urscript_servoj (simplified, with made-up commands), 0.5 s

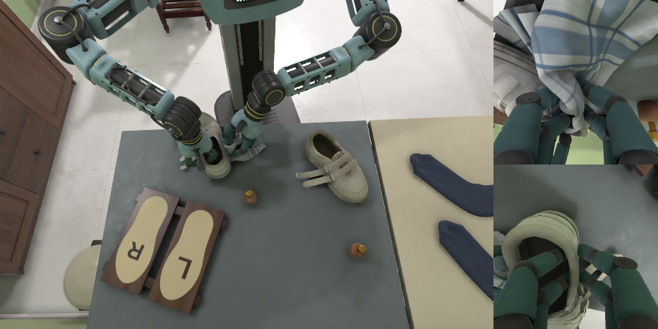R joints 96 60 -111 109 88 -75 132, 448 -262 53, 0 0 -100, 10 -99 0, 1, tips 18 -9 130, 19 8 130, -19 8 130, -19 -6 130. L joints 67 9 -87 91 -121 55 121, 437 -166 49, 20 -54 -82, 82 54 -16, 0, tips 20 4 132, 19 -10 133, -19 -2 129, -19 11 134. Torso joints 621. Base. Camera 818 -168 795, -39 4 -92, 23 97 -6
right: servoj([1.6757, 1.0471, -1.9292, 1.8940, 1.5292, -1.3005, 2.3100])
right: rq_move(252)
right: set_thumb([0.018, -0.009, 0.130])
right: set_index([0.019, 0.008, 0.130])
right: set_middle([-0.019, 0.008, 0.130])
right: set_ring([-0.019, -0.006, 0.130])
left: servoj([1.1751, 0.1518, -1.5251, 1.5895, -2.1094, 0.9681, 2.1097])
left: rq_move(255)
left: set_thumb([0.020, 0.004, 0.132])
left: set_index([0.019, -0.010, 0.133])
left: set_middle([-0.019, -0.002, 0.129])
left: set_ring([-0.019, 0.011, 0.134])
set_torso([0.621])
set_base([0.000, 0.000, 0.0000])

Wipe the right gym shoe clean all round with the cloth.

right: servoj([1.6710, 1.0464, -1.9306, 1.8939, 1.5296, -1.2931, 2.3090])
right: rq_move(255)
right: set_thumb([0.018, 0.012, 0.118])
right: set_index([0.019, -0.027, 0.104])
right: set_middle([-0.019, -0.028, 0.104])
right: set_ring([-0.019, 0.029, 0.101])
left: servoj([1.1703, 0.1619, -1.5193, 1.5957, -2.1090, 0.9689, 2.1005])
left: set_thumb([0.019, -0.025, 0.112])
left: set_index([0.019, 0.033, 0.100])
left: set_middle([-0.019, 0.032, 0.102])
left: set_ring([-0.019, -0.032, 0.100])
set_base([0.000, 0.000, -0.0001])
